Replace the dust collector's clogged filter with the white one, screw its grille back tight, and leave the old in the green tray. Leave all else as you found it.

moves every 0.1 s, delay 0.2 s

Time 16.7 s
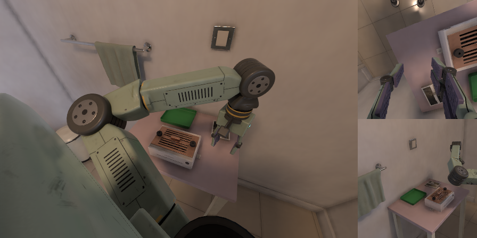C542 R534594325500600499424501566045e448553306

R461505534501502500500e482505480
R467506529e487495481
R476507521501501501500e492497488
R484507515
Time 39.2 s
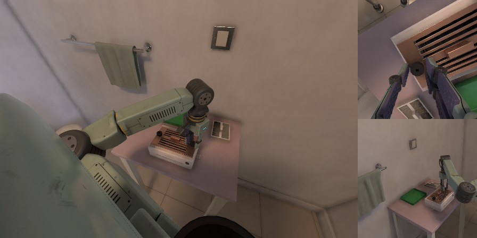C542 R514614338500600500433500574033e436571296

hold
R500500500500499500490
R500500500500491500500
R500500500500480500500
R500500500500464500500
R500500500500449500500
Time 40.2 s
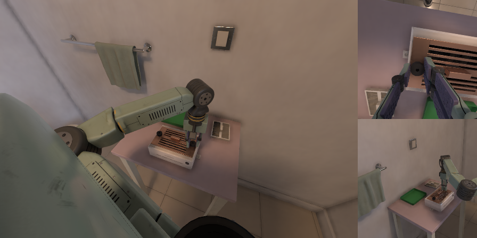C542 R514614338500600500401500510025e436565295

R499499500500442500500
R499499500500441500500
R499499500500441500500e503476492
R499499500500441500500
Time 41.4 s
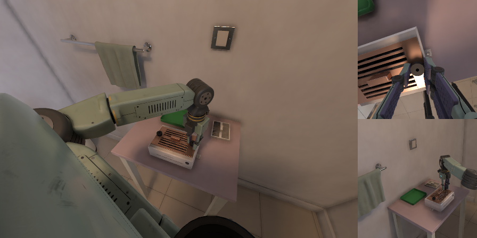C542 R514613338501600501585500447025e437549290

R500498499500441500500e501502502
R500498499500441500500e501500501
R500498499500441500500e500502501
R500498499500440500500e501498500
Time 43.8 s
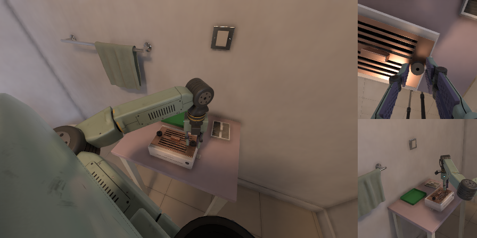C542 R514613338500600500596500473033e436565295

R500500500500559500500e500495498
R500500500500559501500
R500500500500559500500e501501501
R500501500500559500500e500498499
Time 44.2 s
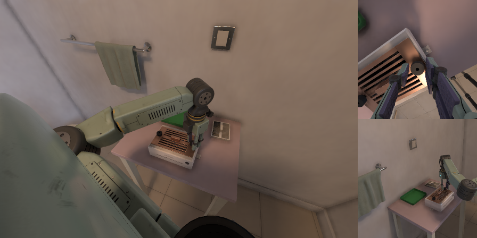C542 R514613338500600501540500408033e436565295

R500500500500560500500
R500500500500558500500e501498500
R500500500500558500500e500497499
R500500500500558501500e501502502
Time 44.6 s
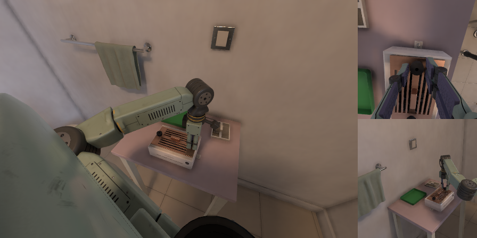C542 R514613338501600500453501412033e436565295

R500501500500559501500e501496500
R500501500500558500500
R500500500499560500500e501499501
R500500500499558500500e501495500
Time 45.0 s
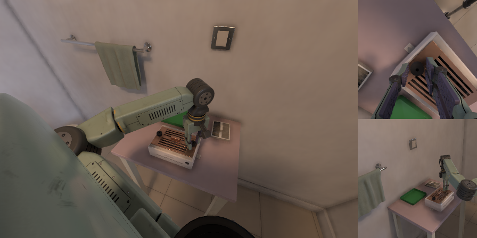C542 R514613338500600500402500481033e436566295

R500500500500557500500
R500500500500544500500
R500500500500528500500
R500500500500515500500
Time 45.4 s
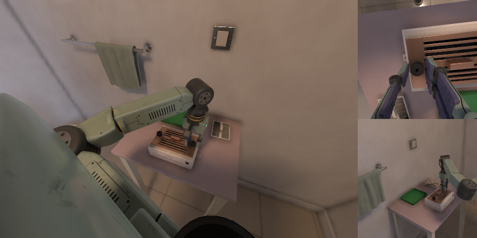C542 R514613338500600500421501561033e436567296

hold
hold
R500500500500491500490
R500500500500480500500
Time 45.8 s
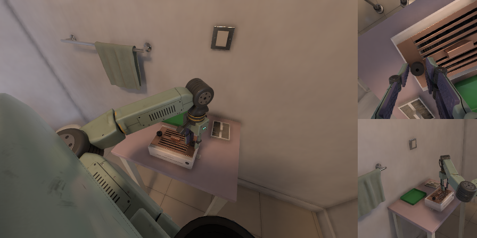C542 R514613338500600500434500575033e436569296

R499500500500465500500
R499500500500452500500
R499499500500447501500e500479494
R499499500500445501500
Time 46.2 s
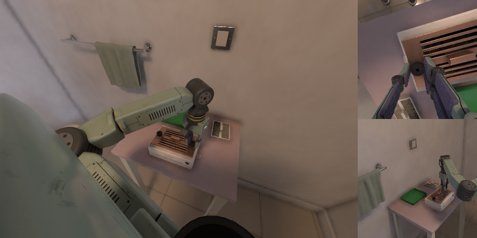C542 R514613338501600500410501544026e436565295

R499499500500446500500
R499499500500445500500
R499499500500445501500
R499499500500446501500
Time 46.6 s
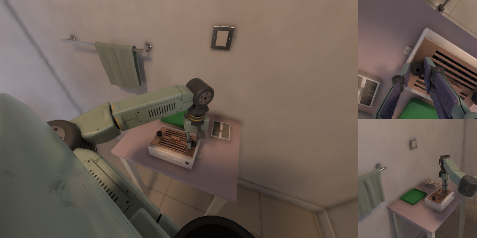C542 R514613338501600500407501464025e436556292

R499499500500445500500
R499498499500445500500e501491496
R499498499500445500500e501495498
R499498499500446500500e500498499
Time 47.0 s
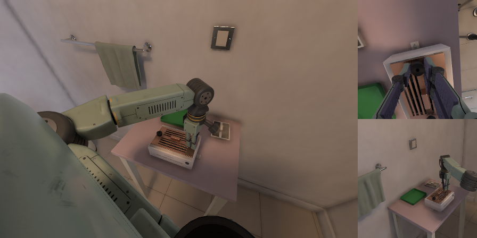C542 R514613338501600500453500412025e437550290

R499498499500445501500e501498500
R499498499500445501500e500502501
R499498499500446500500e500501500
R499498499500445500500e500497499
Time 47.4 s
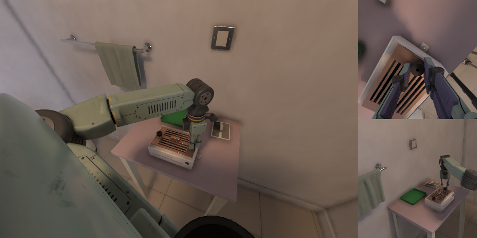C542 R514613338500600500542500409025e437550290

R500498499500446500500e500499500
R500499499500448500500
R500500500500458500500e501497499
R500499500500473500500e498511504
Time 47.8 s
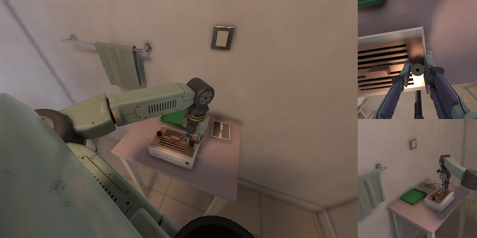C542 R514613338500600501591500460025e437549290

R500500500500486500500
hold
hold
hold
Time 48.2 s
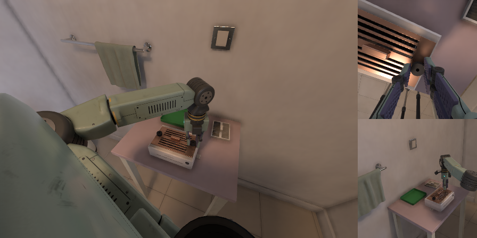C542 R514613338500600501600500505025e437551290

R501489501500506500500
R502478506500513500500
R507476521500524500500
R513482536499533500500
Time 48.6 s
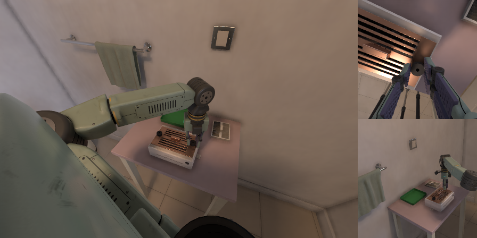C542 R514611338500600501600500502025e437550290

R517494543499540500500
R516507542500542500500
R514518539501544500500
R512526534501543500500
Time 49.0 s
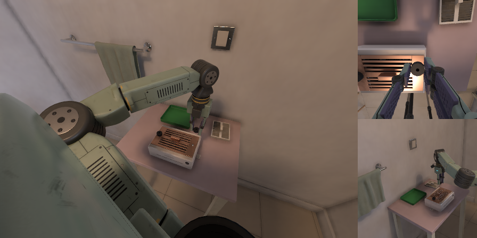C542 R519603352500600500590500457025e444552301

R511533528501542500500
R508537522501539500500
R505537515501533500500
R502533508501525500500
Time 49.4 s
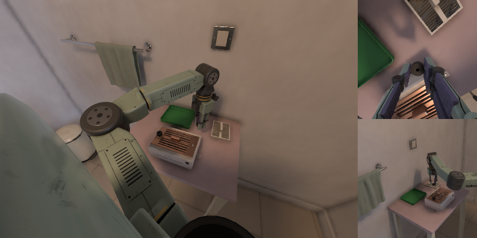C542 R525616368500600499539499408025e454565315

R501528503501518500500
R500522501501513500500
R501516500501508500500
R500510500500504500500
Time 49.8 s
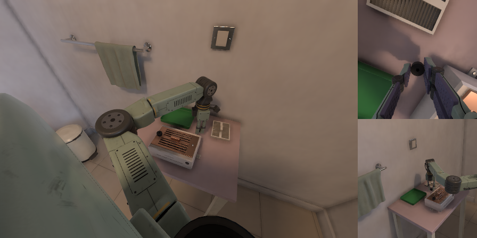C542 R526629371500600499504499400025e454572316

R500505500500502500500
hold
hold
R500500500500500500515
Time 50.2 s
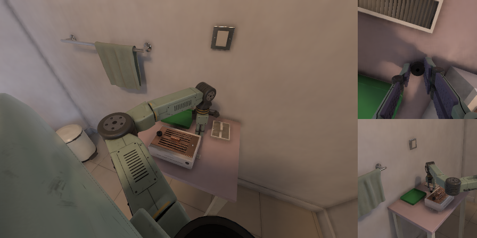C542 R526633371500600500498500400025e454573316

hold
hold
hold
hold
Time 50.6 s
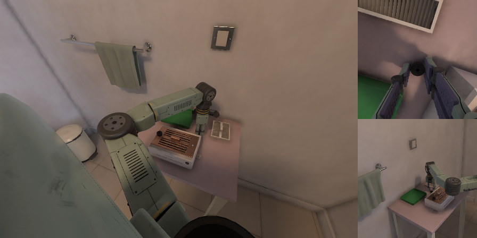C542 R526633371500600500498500400031e454573316

hold
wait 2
R500487500500506500500
R498473500500513500500
R492460497500522500500
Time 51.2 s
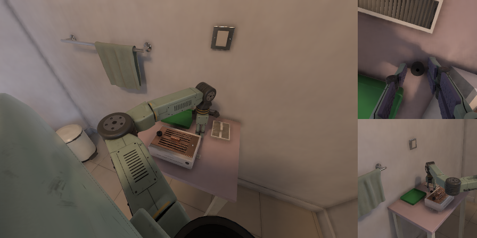C542 R526633371500600500497500400040e454572316

R483456494500529500500e490486490
R472458490500537500500e482487482
R462466487499542500500e476479473
R456475484499544500500e473481468
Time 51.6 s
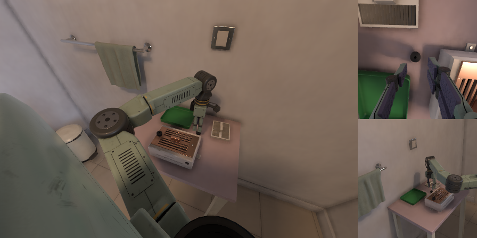C542 R521615370500600501461501408040e450566311

R454482484499544500500e473482464
R452490483499544500500e474491464
R450494483500543501500e475495462
R454499484500539501500e478496463
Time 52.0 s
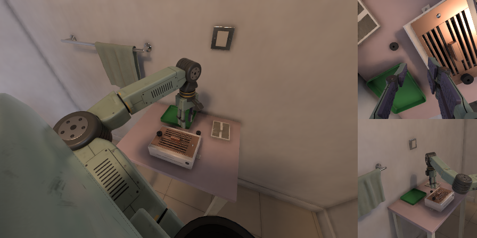C542 R504606364501600500417501444040e441559300

R457502485499535500500e481502467
R462506486499528500500e484510473
R470510489499522501500
R482516493499517501500
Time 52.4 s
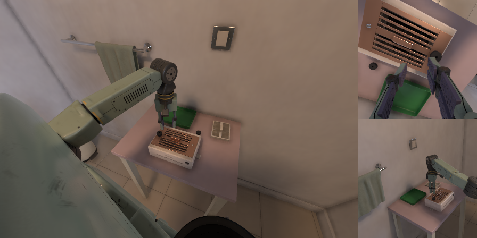C542 R484605356501600500400501501040e431559284

R493519498500512501500
R498517500500508500500
R499512500500505500500
R500507500
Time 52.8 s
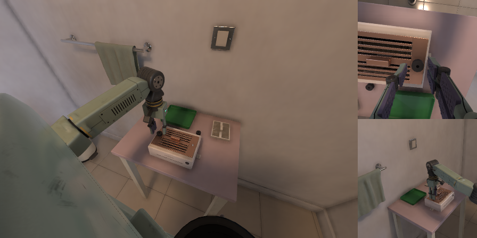C542 R475611353500600500404500527040e427565278

hold
hold
hold
R500500500500500500477
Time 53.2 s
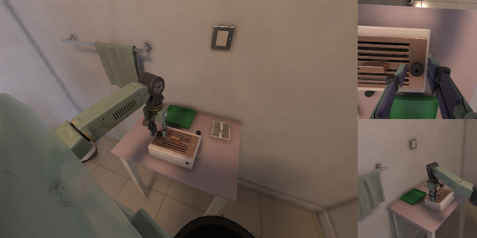C542 R475614353500600500405500531040e427567278

hold
hold
hold
hold
hold
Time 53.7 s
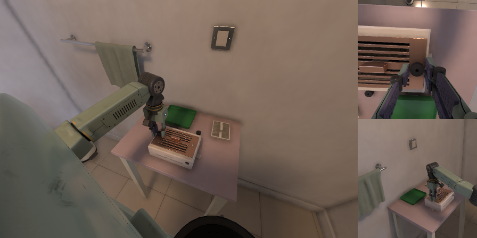C542 R475614353500600500405500531026e427567278

hold
hold
R500500500500496500490
R500500500500487500500
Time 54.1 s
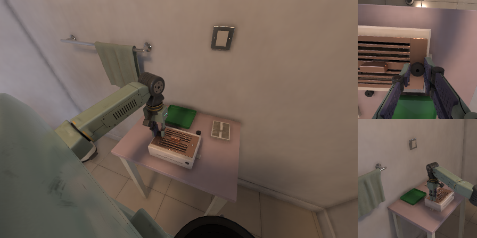C542 R475614353500600500405500531025e427567278

R500500500500472500500
R499500501500455500500
R499500501500445500500
R499500501500441500500
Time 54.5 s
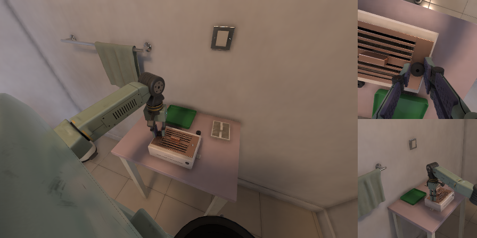C542 R475614353500600500400500501025e427566277

R499500501500440500500
R499500500500442501500
R498500500500442501500
R498500500500442500500
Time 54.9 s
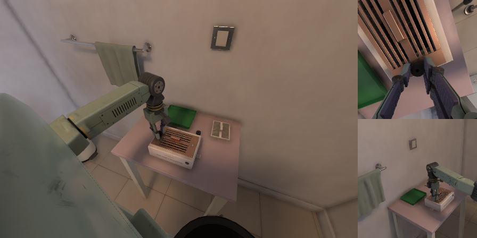C542 R476614353501600500436500423025e427561277

R498500500500440500500
R498500499500440500500
R498500499499440500500e506479497
R498500499499441500500e503489498
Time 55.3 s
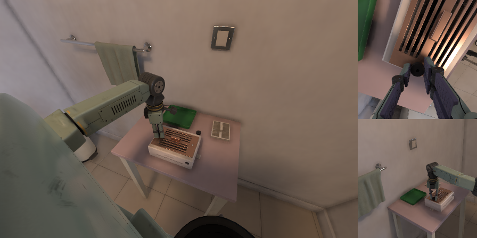C542 R476614353501600500529500404025e429553275

R499500498499440501500e501497500
R499500498499441501500
R499500498499442500500e500501501
R499500498499442500500
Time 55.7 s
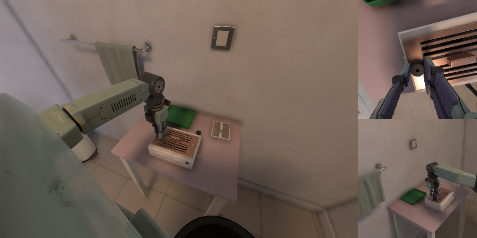C542 R475614353500600501588500453025e430550275

R500500498499441500500e498505500
R500500498499441500500e499504501
R500500498500441500500e501497499
R500500498500440500500e500501500
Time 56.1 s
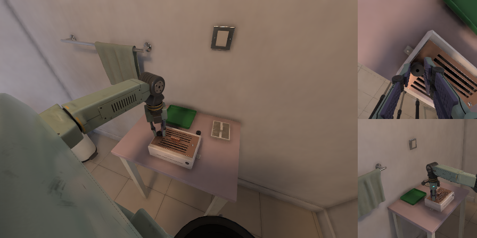C542 R475614353500600500588500548025e430550275

R501500499500441499500
R501500499500441499500e500500500
R501500499500441500500e499502501
R501500499500441500500
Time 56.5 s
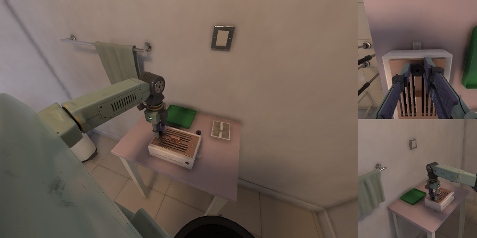C542 R475614353500600500528500596025e430549275

R501500500500450499500
R501500500500464499500e502495499
R501500500500479500500e499503500
R501500500500491500500
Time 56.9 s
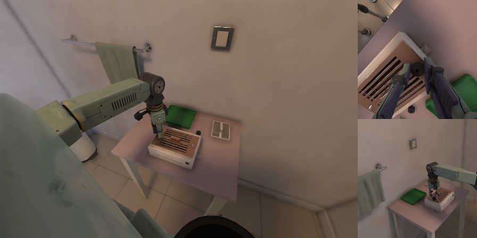C542 R475614353500600500447500585025e431547274

hold
hold
R500500501500509500510
R500500501500521500508
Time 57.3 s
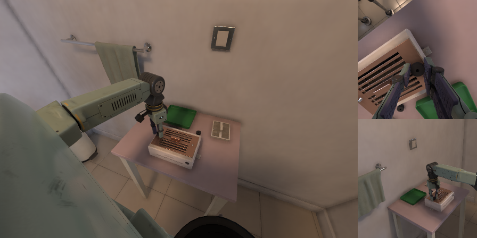C542 R475614353500600500440500580025e431547274

R500500500500537500500
R500500499500552500500
R500500500500559500500
R500500500500558500500e495520503
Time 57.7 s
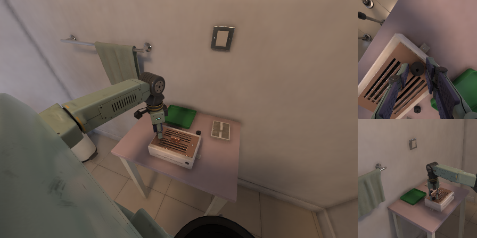C542 R475614353500600500477500597033e430550275

R500500500500559500500
R500500500500560500500
R500500500500560500500
R500500500500559500500
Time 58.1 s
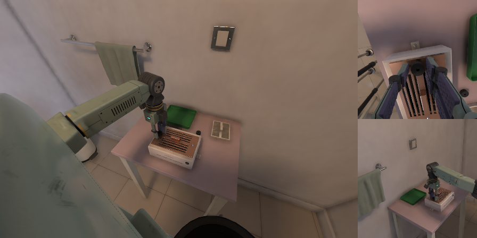C542 R475614353500600500562500579033e428557276

R500500500500559501500
R500500501500560500500
R500500500500559500500
R500501500500559500500
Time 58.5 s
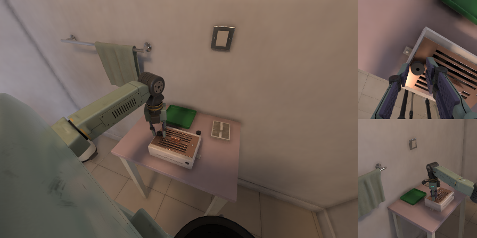C542 R475614353500600500600500501033e427563277

R500500500500558501500e500505502
R501500500500559500500e501497501
R500500500500558500500
R500500500500560500500
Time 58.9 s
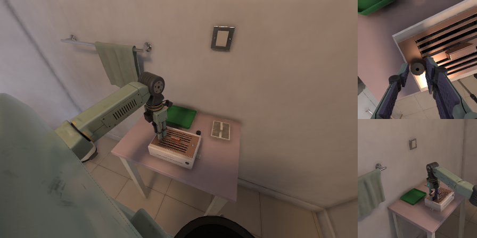C542 R475614353500600500564500423033e427567278

R500500500500560500500e500500500
R500500500500559500500e501491499
R500500500500559500500
R500500500500560500500
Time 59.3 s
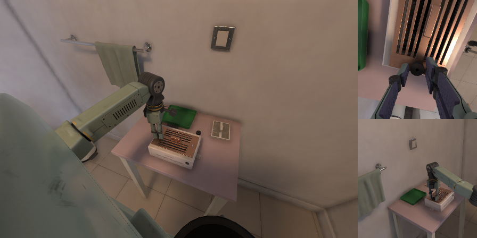C542 R475614353500600500480500402033e427567278

R500500500500558500500e500501500
R500500500500560500500e501491499
R500500500500560500500
R500500500500556500500
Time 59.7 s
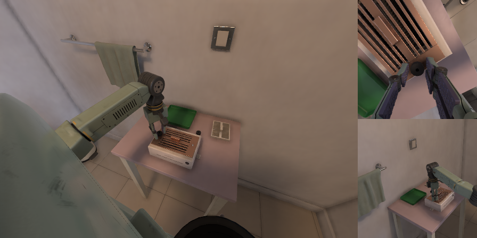C542 R475614353500600500411500455033e427567278

R500501500500544500500
R500500500500530501500
R500500500500515500500
R500500500500504500500
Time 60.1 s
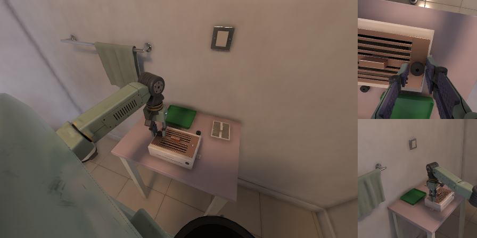C542 R475614353500600500404500527033e427568278

hold
hold
R500500500500491500489
R500500500500480500500
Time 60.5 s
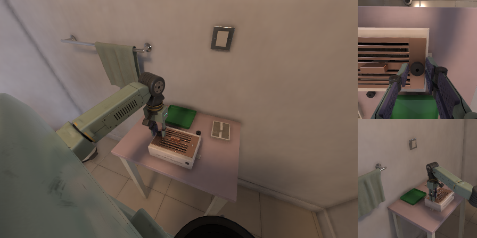C542 R475614353500600500406500535033e427569278

R500500500500463500500
R500500500500449500500
R500500500500442500500
R499500500500441500500
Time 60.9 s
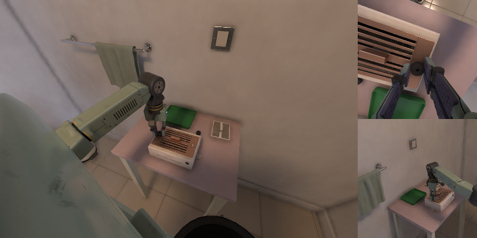C542 R475614353500600500400500494026e427567278

R499500500500441500500
R499500500500440500500
R499500500500441500500
R499500500500442500500
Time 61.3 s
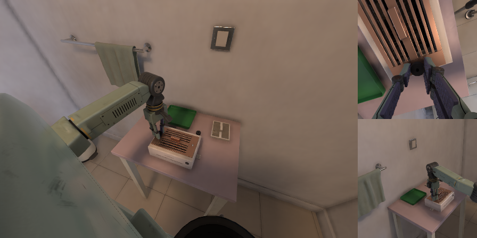C542 R475614353500600500442500418025e427563277

R499500499500441500500e504481496
R499500499500440500500
R499500499500441500500
R499500499499441500500
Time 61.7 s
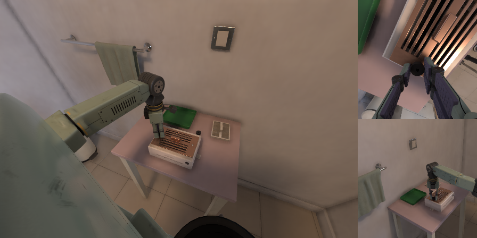C542 R475614353501600500527500404025e428556276

R500500499499440500500e502494500
R500500499499440501500e501499502
R500500499500440500500
R500500499500441500500e499501499
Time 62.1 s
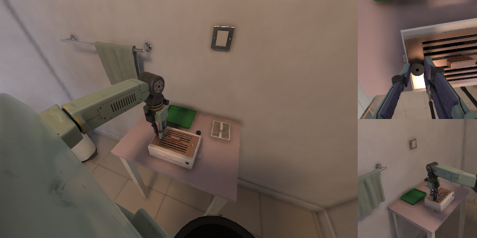C542 R475614353500600500592500462025e430550275

R500500499500441500500
R500500499499442500500e499505502
R500500499499441500500e499504501
R500500499500440500500e501498500
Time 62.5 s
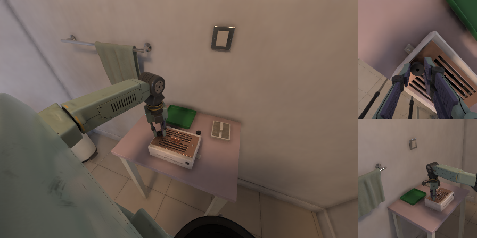C542 R475614353500600501588500547025e430549274

R500500499500440500500e500500500
R500500500500440500500
R500500500500441500500e500501501
R500500500500442500500e499504501
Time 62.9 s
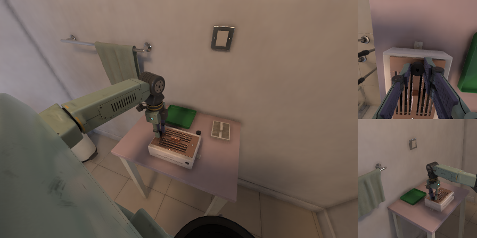C542 R475614353500600500507500600025e430549275

R500500500500456500500
R500500500500472500500
R500500500500485500500
hold
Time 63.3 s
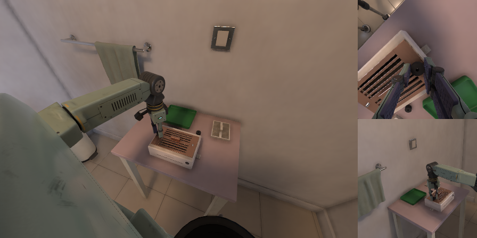C542 R475614353500600500447500585025e430549275

hold
R500500500500509500510
R500500500500520500508
R500500500500536500500
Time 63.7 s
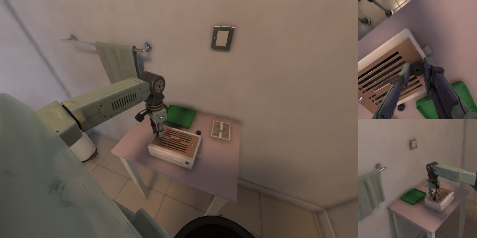C542 R475614353500600500442500581025e431547275

R500500500500551500500
R500500500500559500500e495520504
R500500500500560500500
R500500500500558500500
